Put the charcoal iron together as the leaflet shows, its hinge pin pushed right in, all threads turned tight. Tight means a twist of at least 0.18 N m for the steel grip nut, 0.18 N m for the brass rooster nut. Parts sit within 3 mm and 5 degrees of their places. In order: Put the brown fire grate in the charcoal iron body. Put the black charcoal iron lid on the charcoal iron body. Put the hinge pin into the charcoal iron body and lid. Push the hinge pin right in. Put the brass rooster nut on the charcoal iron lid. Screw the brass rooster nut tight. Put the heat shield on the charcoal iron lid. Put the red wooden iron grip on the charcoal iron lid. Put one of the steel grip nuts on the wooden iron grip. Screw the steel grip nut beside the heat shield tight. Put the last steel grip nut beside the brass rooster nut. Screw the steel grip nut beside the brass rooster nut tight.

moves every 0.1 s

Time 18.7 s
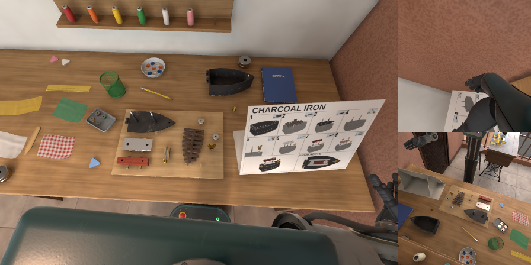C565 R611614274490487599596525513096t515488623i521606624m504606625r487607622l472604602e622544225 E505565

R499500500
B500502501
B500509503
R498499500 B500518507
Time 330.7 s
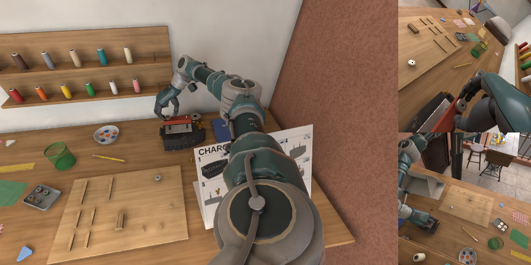C545 R464632409500600500405500467033t515523624i524571625m506571625r490541566l479539560e522572349 E440545

R499500498t500509500i500493500m500492500
Rt500502500i500501500m500500501
Rt500506499i500498500m500498500r500500499l500500499
Rt501510497i499496499m500496498r500500497l500500497
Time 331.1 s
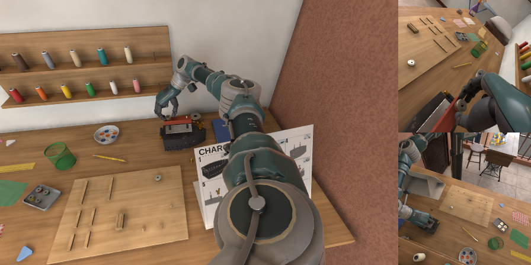C545 R464632409500600500405500468024t515529624i524568625m506567625r490541565l479539559e522572349 E440545

R501499497t501515496i499491499m500491497
Rr500500497
Rr500500497l501501498
Rt501512497l501501498
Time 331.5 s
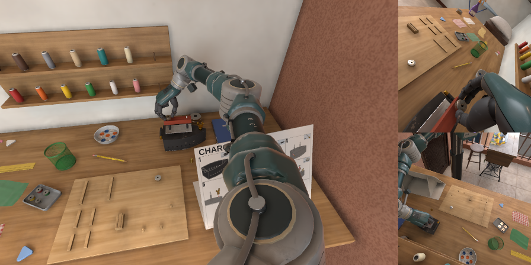C545 R464632409500600500405500468019t516532623i523565625m506565625r490541561l479540556e522572349 E440545

R501499498500502500500r500500497l501501498
R501499497500511500500i499494498l500500498
R501500497500522500500r500501497l500500498e529491498
R501500497501529500500
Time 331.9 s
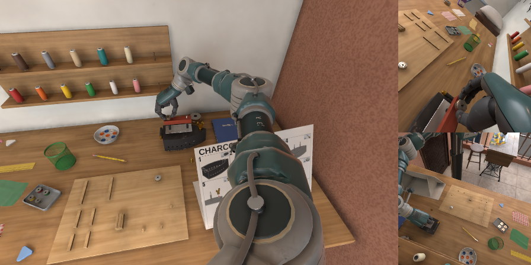C545 R464632409500600500401500487018t515532624i523565625m507565625r490541558l479540553e529570348 E440545

R501500497501531500500r500501498l500501498
R501500497500531500500
R501500498500531500500
R501500498500531500500r500501499l500501499
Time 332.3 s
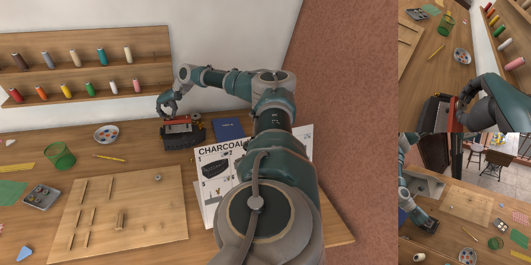C545 R464632409500600500404500529018t515532624i523565625m507565625r490542557l478541552e541565346 E440545

R501500498501531500500
R501500498501531500500
R501500498501531499500
R501500499500531499500
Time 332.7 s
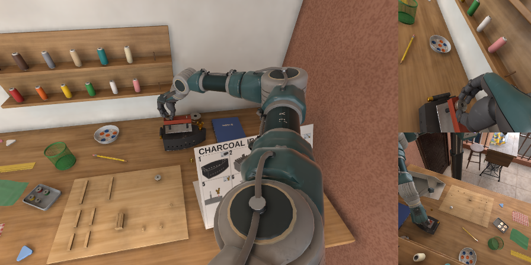C545 R464632409500600500425500566018t515532624i523566625m507565625r490542556l478542551e546563345 E440545

R501500499500531500500
R501499499501531500500
R501499499501531500500
R501499499501531500500
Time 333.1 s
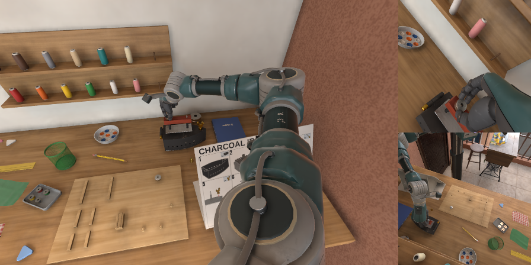C545 R464632409500600500459500591018t516532624i524566625m507565625r490542556l478542551e545563345 E440545

R501499499501531500500
R501499499501530500500
R501499499500530500500
R501499499500531500500
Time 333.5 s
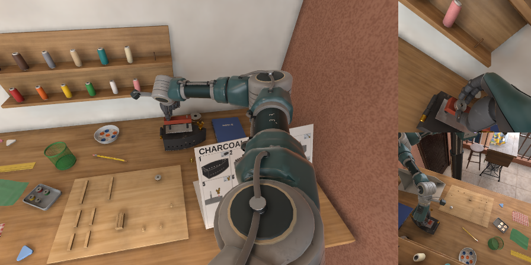C545 R464632409499600500494500600018t516532624i524566625m507564625r490542556l478542551e539565347 E440545

R501498499500531500500e475504506
R501498499501530499500
R501498500501530499500
R501499499500531500500t501513496i499493498m499497499r500501499
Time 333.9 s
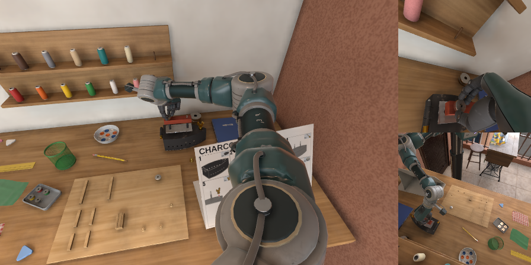C545 R463632409499600500541500591018t516531624i524565625m506563624r490542556l478542551e530567349 E440545

R501499499500531500500
R501499499500530500500
R501499499500528500500
R502499499500519500500
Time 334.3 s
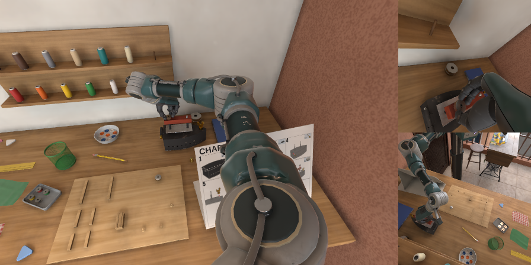C545 R463632408499600500573501568018t516531624i524565625m506563624r490543556l478542551e519570349 E440545

R502499499
hold
hold
Rt500507498i500497499m500499500
Rt499500500i499500500m500501500
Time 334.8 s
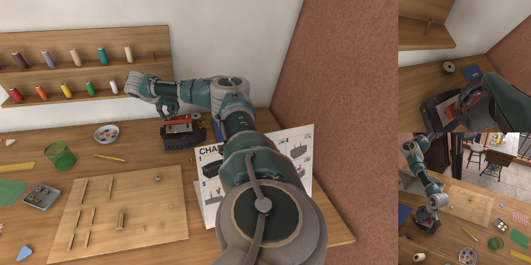C545 R464632408499600500575500566019t516530624i524565625m506563624r490543556l478542551e517571349 E440545

Rt500499500i500501500
Rt500499500i500502500m500502500
Rt500499500i500503500m500503500
Rt500499499i500504500m500503500
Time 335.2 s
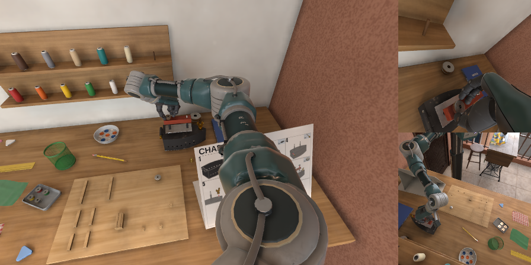C545 R464632409499600500575500566025t516526625i524567625m506566624r490543556l478542551e516571349 E440545

Rt500496499i500504500m500505500r500498504l501498502
Rt499496500m500504501l500499503
Rt499496500i500502501m501504501r500498507l501498506
R499499498500500500500t500499501l500499504
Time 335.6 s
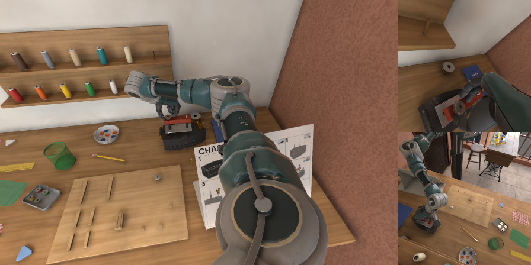C545 R464632409499600500575501566034t515522624i524571625m506571625r490541561l478540555e516571349 E440545

R500499498500491500500r500500503
R501499498500473500500r500500502l500500502
R503499498500460500500r500500502
R502499498499454500500
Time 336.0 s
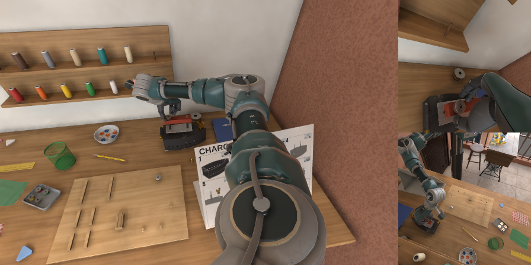C545 R464632409500600500545500589034t515522625i524571626m507571625r490541564l478540558e525569349 E440545

R501499499499454500500r500500502l500500501
R500499499500453500500
R500499498500453501500
R500499498499453501500l501500501
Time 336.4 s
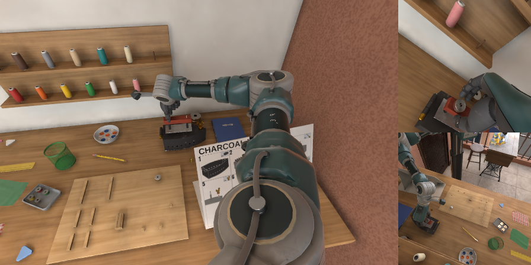C545 R464632409500600500481500598034t515522625i524571626m507571625r490541566l478540559e539565347 E440545

R500499498499456501500
R501499499499459501500
R501499499500462501500l500499500
R500499499500464501500
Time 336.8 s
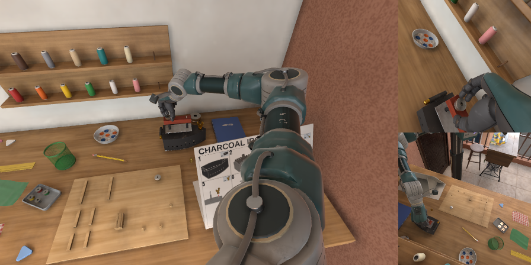C545 R464632409501600500432501573034t515522625i524571626m507571625r490541566l479539559e546563345 E440545

R500499499500465501500e495499503
R500499499499465501500
R500497499500464501500
R499499498500462501500
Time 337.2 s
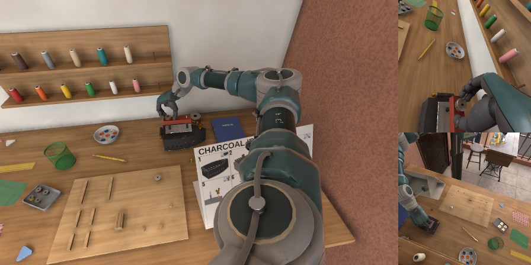C545 R464632409501600500406501533034t515522625i524571626m507571625r490541566l479539559e543564345 E440545

R499498498500459501500
R499498498499457501500
R499498498500469501500
R500498498500485500500
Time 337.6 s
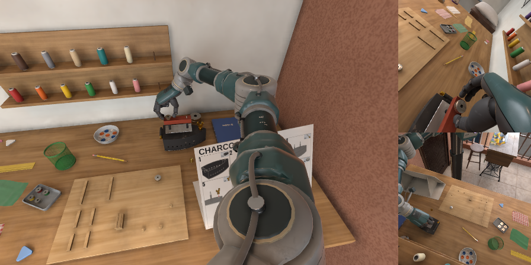C545 R463632409499600500401499486034t515522625i524571626m507571625r490541566l479539559e531569348 E440545

hold
hold
hold
R500500498
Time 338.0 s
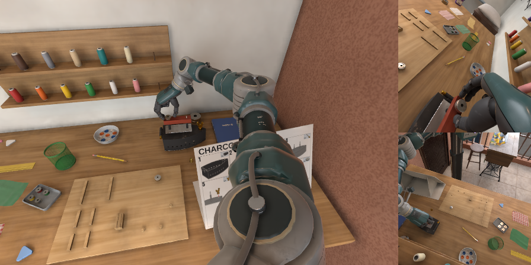C545 R464632409500600500401500484034t515522625i524571626m507571625r490541566l479539559e530569348 E440545

Rt500503500i500497500m500499500
R500501498t500506500i500494500m500493500
R499502499t500506500i500494500m500495500
Rt499506500i500494500m500495500
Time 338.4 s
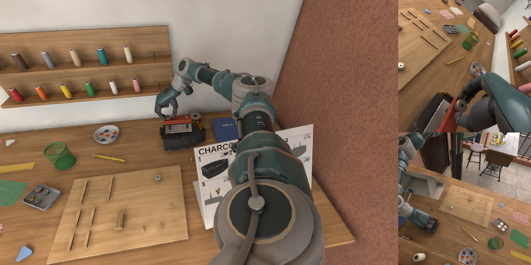C545 R463632409500600500401500484023t516528625i524566626m507566625r490541566l479539559e529569348 E440545

Rt499505500i500495500m500495500
Rt500505498i500497499m500498499
Rt501511496i499495498m499496498r500500497l500501498
Rt502513496i499494498m499496498l501500497
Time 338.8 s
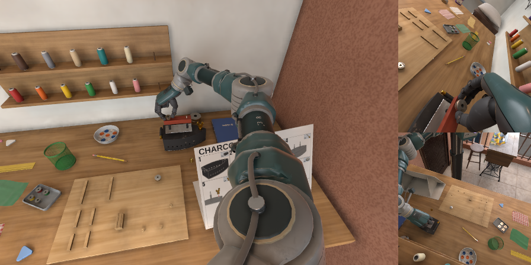C545 R463633409500600500401500484019t515530624i524564626m506564625r490541565l479539558e529570348 E440545

R501499498500501500500t501513496i499493498m500495498l501501497
R500499498500510500500t501513496i499492498m500495498r500500497l501501497
R500499498501522500500t501515496i498491497m500493498
R501499497501530500500r500500497l500500498
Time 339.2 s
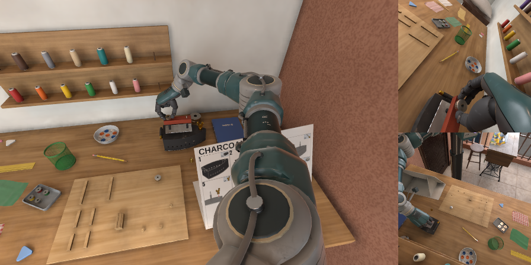C545 R463633409500600500400500504018t515531624i524564625m506563625r490541561l479540555e534568347 E440545

R501499497501533500500m500494498r500500497l500500498
R501499498500533500500t503516495i499491497m500493497l500500498
R501499498501533500500t504518494i498489497m500492497r499501497l500501498
R501499498501533500500t503516495i498491497m500493497l500501498
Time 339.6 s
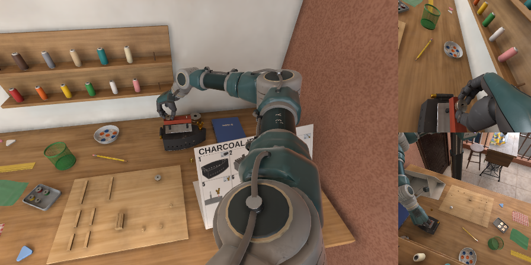C545 R463633409500600500412500547018t515531624i524564625m506564625r490541558l479541552e543564345 E440545

R501499498501533500500
R501499498500533500500t502518494i498489497m500492497r500501499l500501499
R501499498500533500500t502517494r500501499
R501499499501533500500t502515495i499490497m499493497
